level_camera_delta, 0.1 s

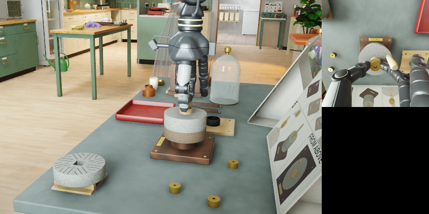R 71 251 871, -1 100 0, 27 0 96, 22, tips 0 -24 175, 30 106 172, 0 21 177, -30 106 172. Camera 1190, 1 30 96, 100 -2 0

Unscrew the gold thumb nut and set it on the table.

R499500502500445500485t500528487i500503498m500458477r500503498
